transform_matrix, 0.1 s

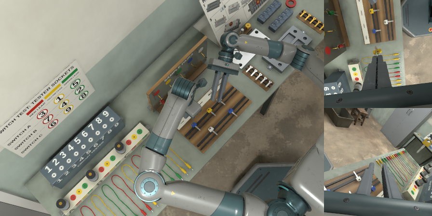R 552 -12 203, -44 81 -40, 68 58 44, 20. L 569 158 323, 0 0 -100, -100 0 0, 1. Base. Camera 185 508 1813, 30 -19 -94, -71 -70 -8
right matrix: -0.588 0.680 -0.437 0.552 0.076 0.585 0.808 -0.012 0.805 0.442 -0.396 0.203; gripper: 0.020
left matrix: -0.003 -1.000 0.000 0.569 -1.000 0.003 -0.001 0.158 0.001 0.000 -1.000 0.323; gripper: 0.001
base: 0.000 0.000 0.000

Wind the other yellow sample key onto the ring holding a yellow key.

right matrix: -0.769 0.489 -0.413 0.550 0.151 0.766 0.625 -0.011 0.622 0.419 -0.662 0.167
left matrix: -0.003 -1.000 0.000 0.569 -1.000 0.003 0.000 0.158 0.000 0.000 -1.000 0.323; gripper: 0.000
